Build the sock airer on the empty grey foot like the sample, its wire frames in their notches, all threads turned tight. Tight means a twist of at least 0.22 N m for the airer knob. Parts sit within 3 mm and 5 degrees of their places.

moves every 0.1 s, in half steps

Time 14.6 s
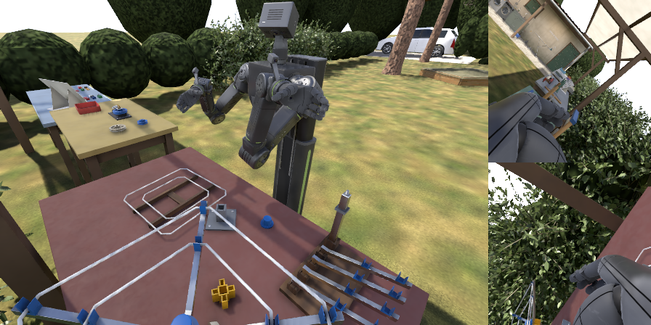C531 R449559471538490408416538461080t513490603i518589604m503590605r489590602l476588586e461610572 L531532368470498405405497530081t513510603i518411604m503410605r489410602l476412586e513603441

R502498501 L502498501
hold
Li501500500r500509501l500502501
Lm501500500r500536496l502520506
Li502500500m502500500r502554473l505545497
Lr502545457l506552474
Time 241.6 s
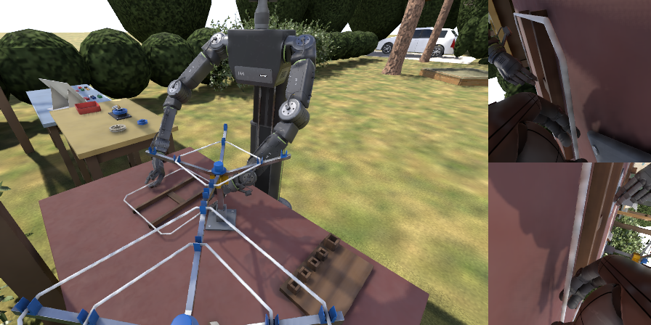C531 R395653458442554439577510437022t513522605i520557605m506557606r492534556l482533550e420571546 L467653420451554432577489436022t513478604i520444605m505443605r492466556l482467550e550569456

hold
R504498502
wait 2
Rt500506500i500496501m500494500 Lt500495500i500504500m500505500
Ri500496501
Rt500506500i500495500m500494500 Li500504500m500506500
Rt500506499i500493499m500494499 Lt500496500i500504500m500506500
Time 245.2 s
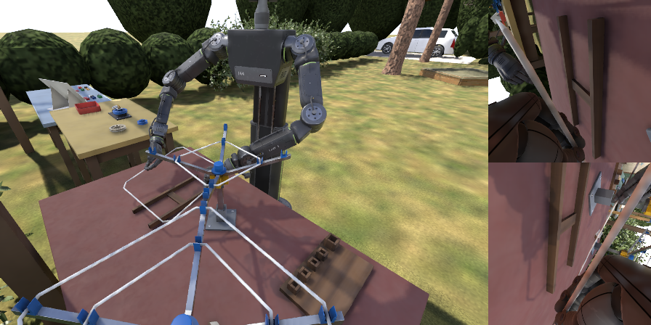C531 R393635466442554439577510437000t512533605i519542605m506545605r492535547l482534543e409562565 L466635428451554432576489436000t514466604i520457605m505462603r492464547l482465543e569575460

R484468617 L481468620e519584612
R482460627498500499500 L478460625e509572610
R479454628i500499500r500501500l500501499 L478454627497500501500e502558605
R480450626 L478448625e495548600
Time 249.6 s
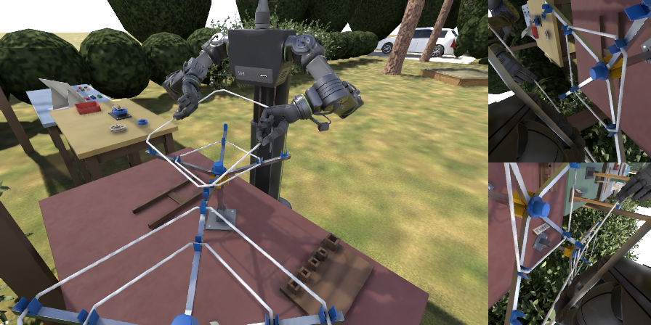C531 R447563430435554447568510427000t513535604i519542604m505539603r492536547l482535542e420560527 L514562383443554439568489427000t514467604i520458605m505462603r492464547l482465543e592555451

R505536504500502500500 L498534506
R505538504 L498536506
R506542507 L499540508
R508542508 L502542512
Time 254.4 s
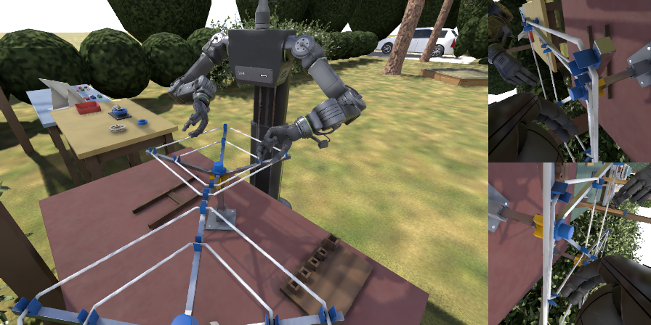C531 R453577436435555447568510427033t513516605i520563605m505563605r492534556l482533549e423568533 L519577390443554439568489427034t512484605i520438606m506438605r492466555l482467550e600560458

R504434506 L503434508
R500448504 L500448504
R499468502 L498470504
L498484504
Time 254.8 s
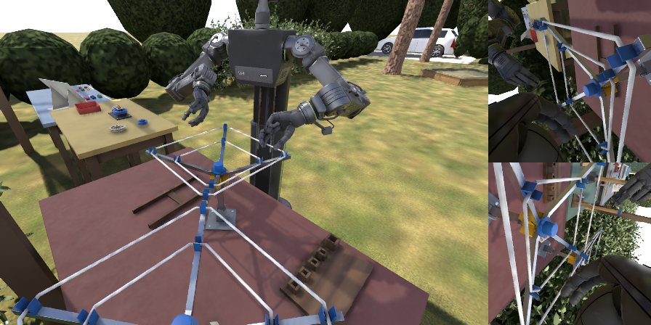C531 R454568437435555447568510427034t513516605i520563605m505563605r492534556l482533549e422565530 L520568390443554439568489427034t512484605i520438606m506438605r492466555l482467550e602557457

hold
hold
hold
L491500522500504500500t500499500i500501500m500501500
L482502544500508500500
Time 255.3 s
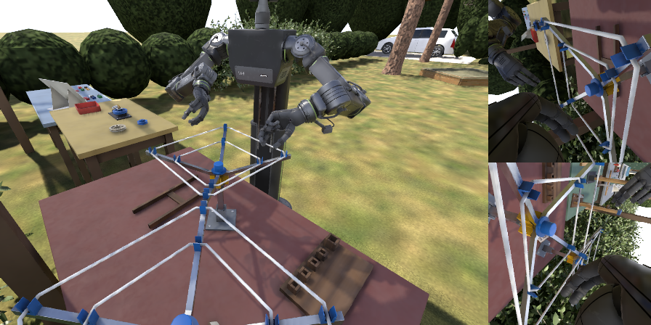C531 R454568436435555447568510427034t513516605i520563605m505563605r492534556l482533549e422565530 L519567391442554439567490427034t512484605i520438606m506438605r492466555l482467550e602557457

L469508576502512501500
L459510600502514501500
L456516616503518499500
L456516622502520501500
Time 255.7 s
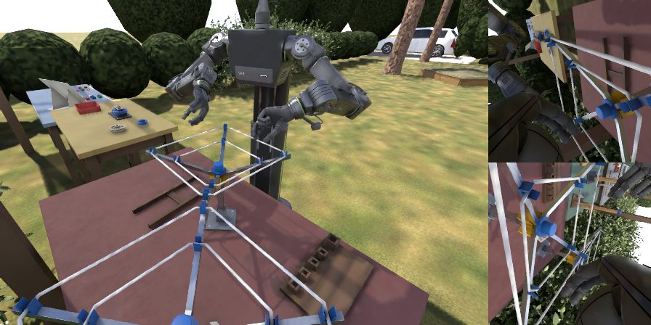C531 R454568437435555447568510427034t513516605i520563605m505563605r492534556l482533549e422565530 L513569406438555444562490422032t512483605i520439606m506438605r492466555l482467550e605559461

L457516625504520502500
L459516626504520502500
L458516628502520501500
L456516627502520501500e505514515
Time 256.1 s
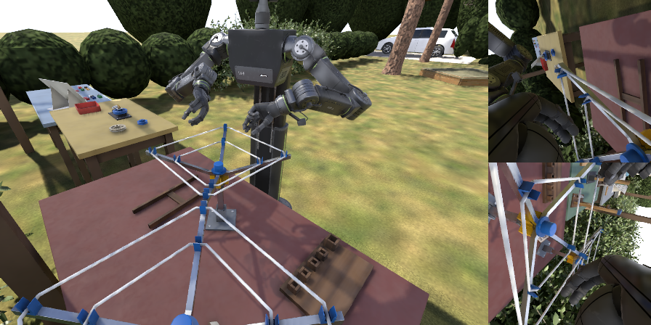C531 R454568437435555447568510427034t513516605i520563605m505563605r492534556l482533549e422565530 L507572427432555452553491416032t512483605i520439606m506438605r492466555l482467550e608562465

L454516626499520502500
L453516623499520502500
L450516620497518501500
L447518617498518499500
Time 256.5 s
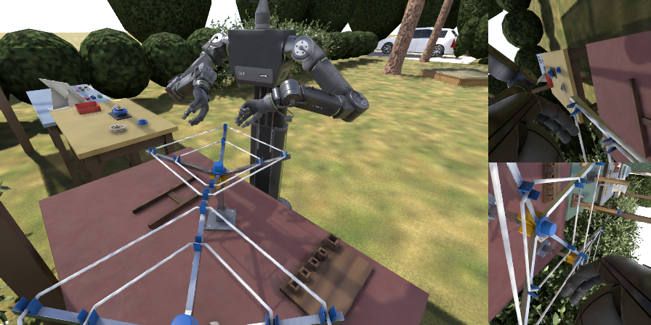C531 R454568437435555447568510427034t513516605i520563605m505563605r492534556l482533549e422565530 L499575448427554459543491410032t512483605i520439606m506439605r492466555l482467550e607565467

L445522611498518499500
L446524603498518499500
L453528587498516499500
L464530565500514500500
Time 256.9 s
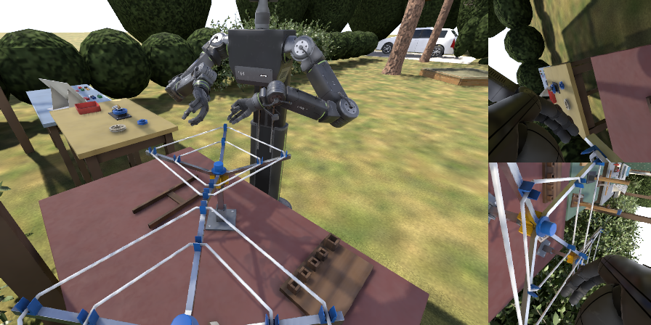C531 R454568437435555447568510427034t513516605i520563605m505563605r492534556l482533549e422565530 L490579466423554466534489407032t512483605i520439606m506439605r492466555l482467550e599572469

L479534541500510500500
L490536520
L497526507
L501514503
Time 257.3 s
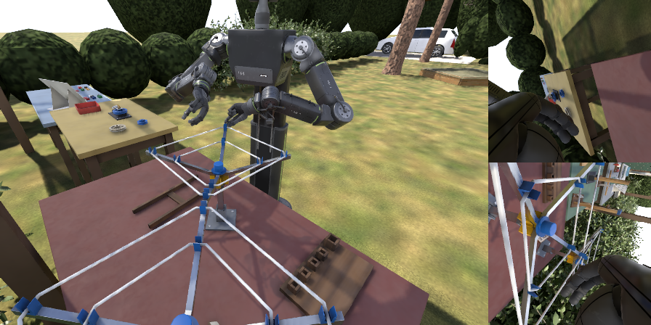C531 R454568437435555447568510427034t513516605i520563605m505563605r492534556l482533549e422565530 L487585471422554469530489405032t512483605i520439606m506439605r492466555l482467550e597575471

hold
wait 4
L502500501
hold
hold
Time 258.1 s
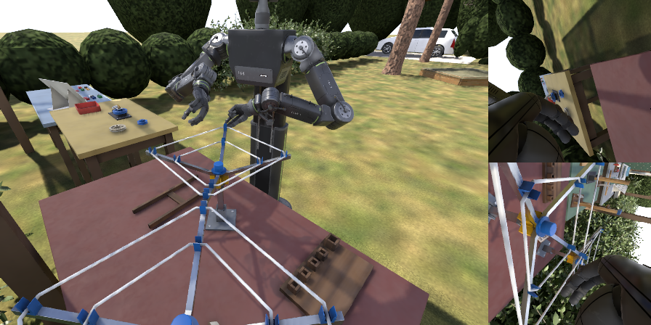C531 R454568437435555447568510427034t513516605i520563605m505563605r492534556l482533549e422565530 L487586470422554469530490405032t512483605i520439606m506439605r492466555l482467550e597575471

hold
L497498503
L493498501
L488498502
L488498502
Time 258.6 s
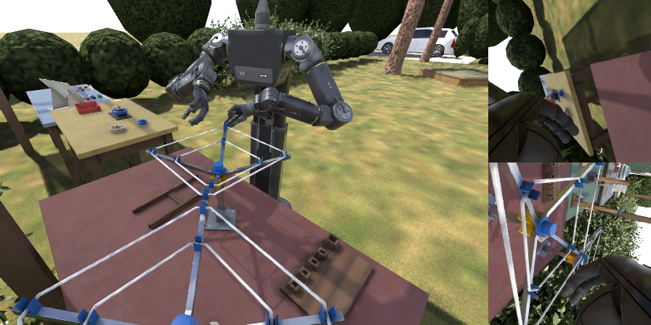C531 R454568437435555447568510427034t513516605i520563605m505563605r492534556l482533549e422565530 L486586470422554469530490405032t512483605i520439606m506439605r492466555l482467550e596576471

hold
hold
hold
hold
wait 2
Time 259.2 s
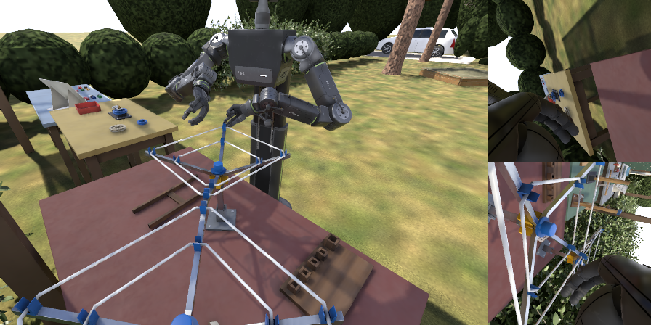C531 R454568437435555447568510427034t513516605i520563605m505563605r492534556l482533549e422565530 L485586470422554469530490405032t512483605i520439606m506439605r492466555l482467550e595576470

L506480502t500501500i500499500m500499500
L510456502
L510428502e492486477
L508414501
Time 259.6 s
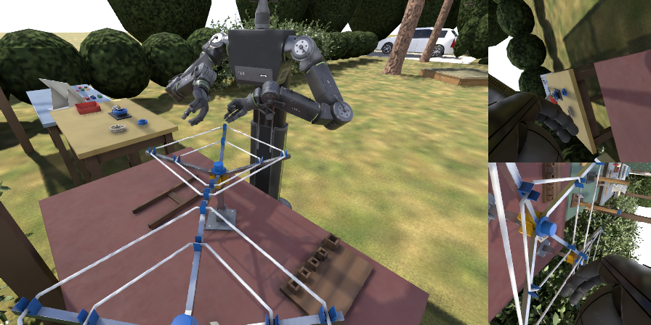C531 R454568437435555447568510427034t513516605i520563605m505563605r492534556l482533549e422565530 L486578470422554469530490405034t512484605i520438606m506438605r492466555l482467550e595574468

L506420502
L503436503
L501462503
hold
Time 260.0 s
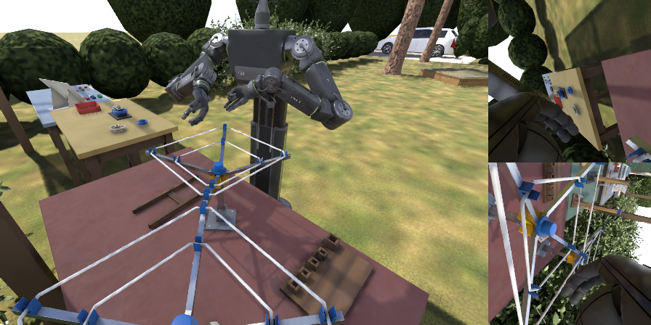C531 R454568437435555447568510427034t513516605i520563605m505563605r492534556l482533549e422565530 L487568470422554469530489405034t512484605i520438606m506438605r492466555l482467550e593572464

hold
hold
hold
hold
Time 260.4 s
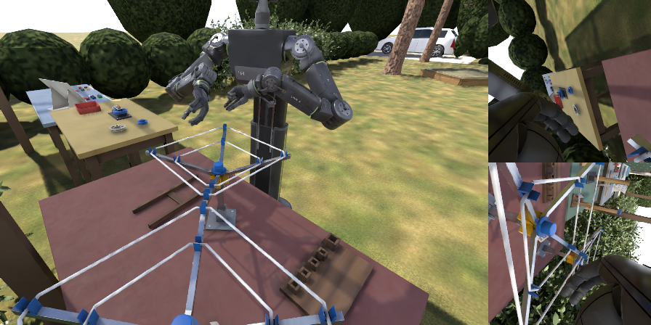C531 R454568437435555447568510427034t513516605i520563605m505563605r492534556l482533549e422565530 L487568470422554469530490405034t512484605i520438606m506438605r492466555l482467550e592572464

hold
hold
hold
hold
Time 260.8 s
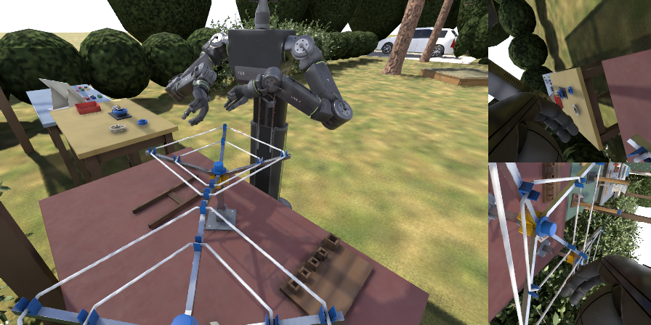C531 R454568437435555447568510427034t513516605i520563605m505563605r492534556l482533549e422565530 L487568470422554469530490405034t512484605i520438606m506438605r492466555l482467550e592572464

done
